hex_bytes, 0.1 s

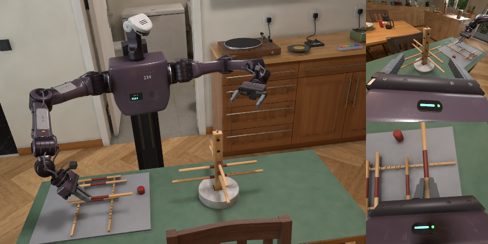R -441 876 1017, 60 80 4, 10 -3 -99, 10. L 228 651 1331, -52 23 -82, -84 0 54, 110. Base. Camera 1732, -3 48 88, 100 7 0

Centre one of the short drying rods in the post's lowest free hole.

95A7EA8097D77F67E1FF57FC7FA7FE800800800000800800800
